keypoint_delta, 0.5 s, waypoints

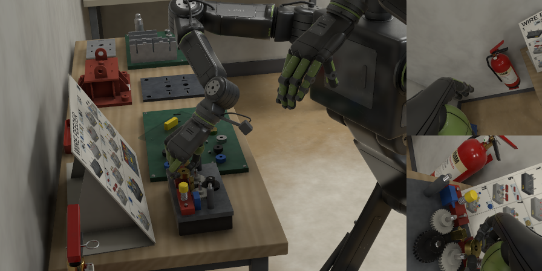R -84 825 1341, -21 96 20, -69 0 -73, 13, tips 17 27 106, 17 66 108, 7 45 62, -10 42 56, -22 42 51. L 169 488 1066, 0 100 0, 85 0 53, 96, tips 15 12 123, 21 -106 124, 4 -106 125, -13 -107 122, -28 -104 102. Base. Camera 1766, -2 47 88, 100 4 0

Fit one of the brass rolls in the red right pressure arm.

R500505500491500489510500509t501505499i501495498m500500500r500500500l500500500 L500500500 B500500500
